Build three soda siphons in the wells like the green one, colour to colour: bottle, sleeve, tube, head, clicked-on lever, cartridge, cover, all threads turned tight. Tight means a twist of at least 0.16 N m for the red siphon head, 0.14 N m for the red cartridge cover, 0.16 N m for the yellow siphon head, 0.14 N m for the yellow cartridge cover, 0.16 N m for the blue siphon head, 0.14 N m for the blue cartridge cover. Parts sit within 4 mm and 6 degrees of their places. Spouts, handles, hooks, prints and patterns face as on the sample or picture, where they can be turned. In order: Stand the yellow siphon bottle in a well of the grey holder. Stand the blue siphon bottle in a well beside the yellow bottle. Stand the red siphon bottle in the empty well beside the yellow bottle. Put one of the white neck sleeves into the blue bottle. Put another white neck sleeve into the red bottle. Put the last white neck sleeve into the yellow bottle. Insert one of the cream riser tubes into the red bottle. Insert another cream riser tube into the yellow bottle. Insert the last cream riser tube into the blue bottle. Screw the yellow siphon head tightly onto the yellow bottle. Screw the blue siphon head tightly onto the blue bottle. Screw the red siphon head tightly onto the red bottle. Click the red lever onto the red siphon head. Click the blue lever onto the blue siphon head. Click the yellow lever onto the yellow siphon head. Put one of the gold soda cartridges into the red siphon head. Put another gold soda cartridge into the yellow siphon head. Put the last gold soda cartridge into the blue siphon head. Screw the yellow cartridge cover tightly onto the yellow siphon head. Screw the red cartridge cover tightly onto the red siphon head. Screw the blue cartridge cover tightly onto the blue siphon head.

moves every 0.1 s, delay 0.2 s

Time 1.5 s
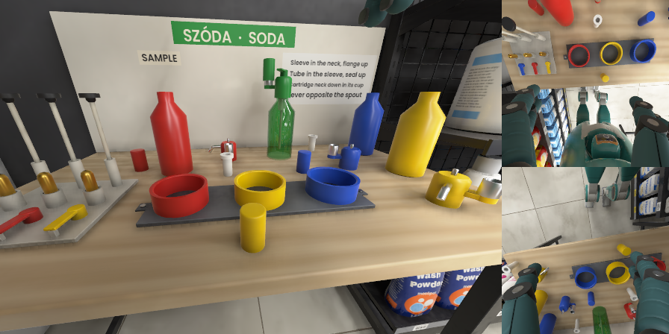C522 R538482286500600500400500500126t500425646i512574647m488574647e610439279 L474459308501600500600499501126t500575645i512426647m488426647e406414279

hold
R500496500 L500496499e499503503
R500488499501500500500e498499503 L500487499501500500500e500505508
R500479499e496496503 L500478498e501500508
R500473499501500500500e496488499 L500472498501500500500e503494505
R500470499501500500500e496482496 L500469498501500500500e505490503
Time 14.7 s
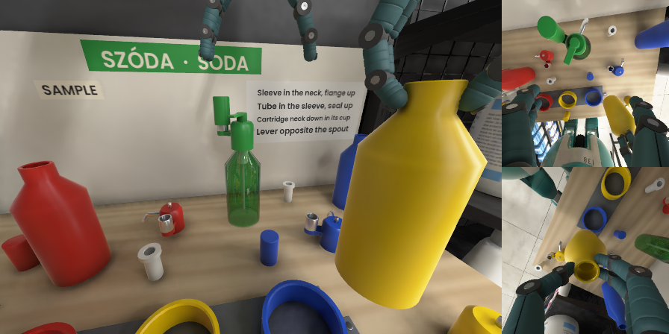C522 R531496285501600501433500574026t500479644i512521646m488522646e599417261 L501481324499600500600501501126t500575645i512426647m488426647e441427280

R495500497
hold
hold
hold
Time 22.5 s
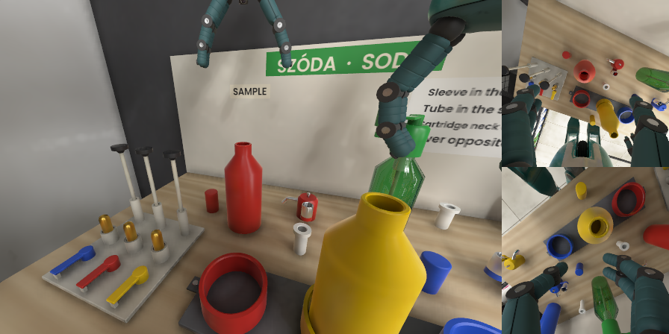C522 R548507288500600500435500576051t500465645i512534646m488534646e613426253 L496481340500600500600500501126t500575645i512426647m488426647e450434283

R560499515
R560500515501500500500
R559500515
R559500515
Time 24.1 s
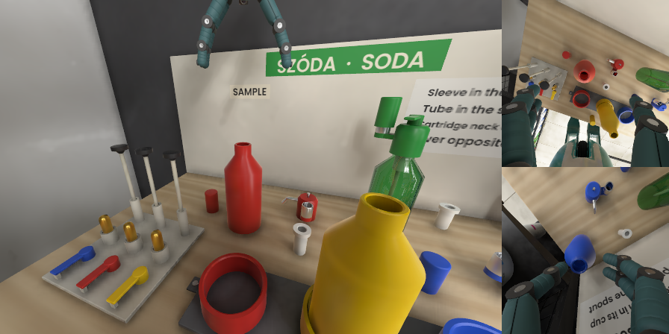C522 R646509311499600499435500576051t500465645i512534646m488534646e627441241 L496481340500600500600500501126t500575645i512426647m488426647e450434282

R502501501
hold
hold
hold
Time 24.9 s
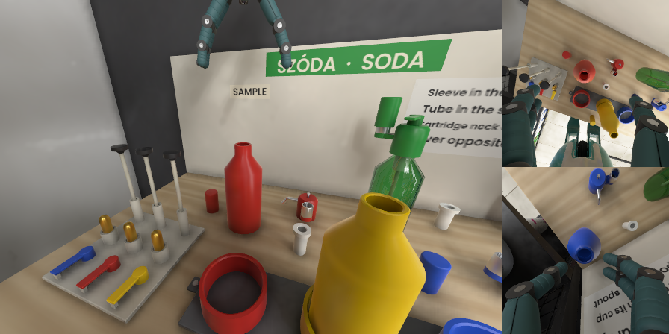C522 R650512312500600500435500576051t500465645i512534646m488534646e628442241 L496481340500600500600500501126t500575645i512426647m488426647e450434282

R499520499
R500517500t500504500i500496500m500496500
R500509501t500512500i500489500m500488500
R500504500i500489500
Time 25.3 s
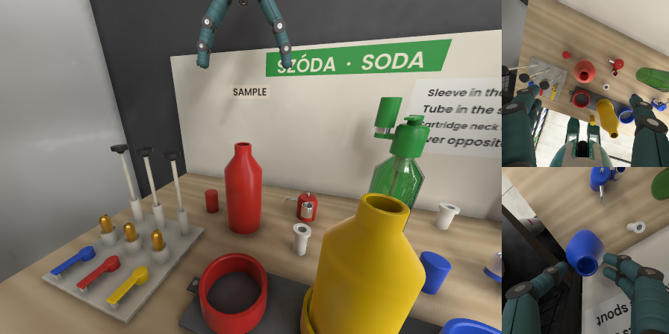C522 R650521311500600500435500576051t500465645i512534646m488534646e628444242 L496481340500600500600500501126t500575645i512426647m488426647e450434282

Rt500511500i500489500m500489500
Rt500506498i500496499m500496499
Rt500513496i500491498m500490497
Rt500520491i500486495m500484494
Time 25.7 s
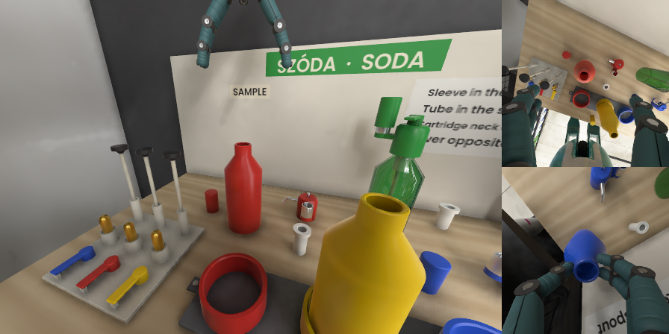C522 R650523311500600501435500576029t500477646i512522646m488523647e628444242 L496481340500600500600500501126t500575645i512426647m488426647e450434282

Ri500486495m500484494
Rt500518493i500487496m500484495
Rt500516495i500488497m500485496
hold
Rt500516494
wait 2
R500490500
R499480500
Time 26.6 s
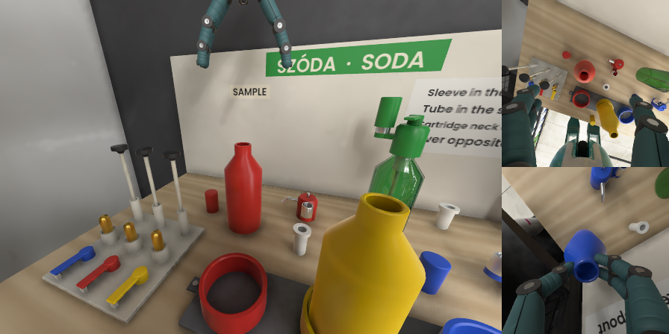C522 R650523311500600500435500576026t500478645i512521646m488522646e628444242 L496481340500600500600500501126t500575645i512426647m488426647e450434282

R492473500500501500500t500518493i500487496m500485495
R483471499500502500500t500521492i500485495m500483494
R470473498500504500500t500523490i500483494m500481493
R459477497499505500500t500524489i500482493m500480492
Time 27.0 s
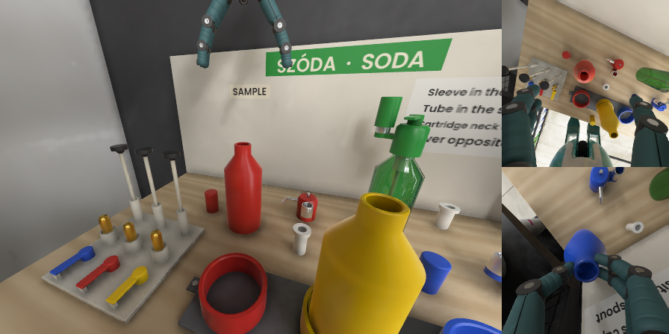C522 R647515311500600500436500577026t500478645i512521646m488522647e628441239 L496481340499600500600501501126t500575645i512426647m488426647e450434282

R453482496499505500500e499490492
R452484497500506501500e498490496
R452486497500506501500
R451488496499506500500
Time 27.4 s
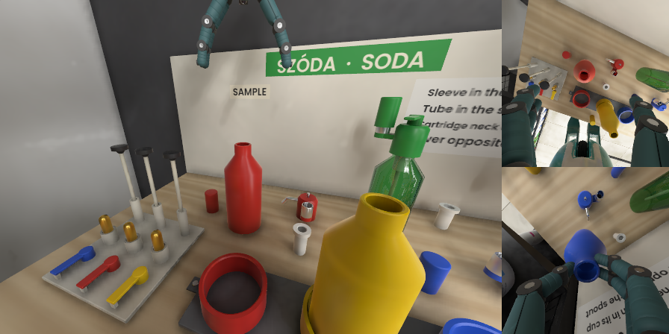C522 R630506310501600500441500581025t500479645i512521646m488522646e628437235 L496481340500600500600500501126t500575645i512426647m488426647e450434282

R450488496499506500500
R450489497500506501500
R451489497500506501500
R451490496499506500500e490489512
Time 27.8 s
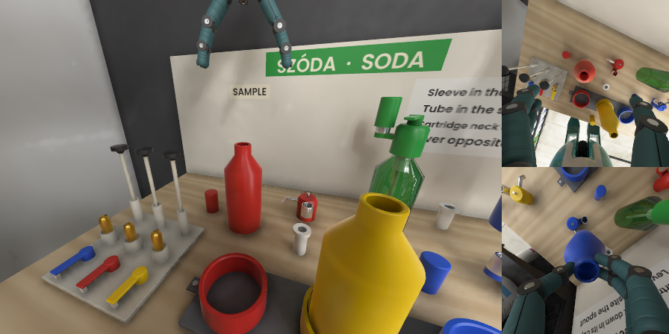C522 R609501309501600500449500586025t500479645i512521646m488522646e627435237 L496481340499600500600501501126t500575645i512426647m488426647e450434282

R450490496499506500500e488487514
R451491497500506501500e486487515
R451492497500506501500
R453493497500505501500
